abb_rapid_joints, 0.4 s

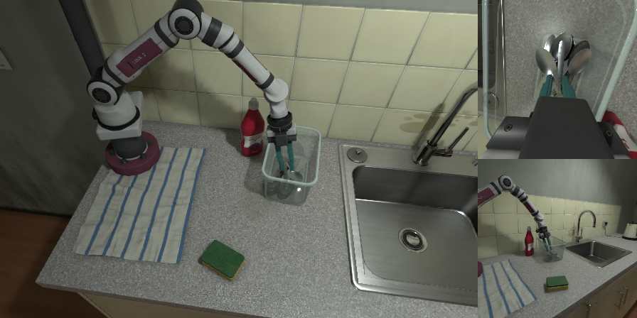R joints 12 47 91 -37 38 107, 479 -161 968, 16 -29 -94, -94 25 -24, 19. Camera 245 -727 1683, 10 65 -75, 99 -15 0
MoveAbsJ [11.7,46.6,91.1,-37.1,37.6,107.3], vmax, fine, tool0;
g_MoveTo 19.3;

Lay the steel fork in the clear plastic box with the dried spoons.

MoveAbsJ [11.7,44.0,90.2,-35.7,41.9,103.0], vmax, fine, tool0;
g_MoveTo 29.3;
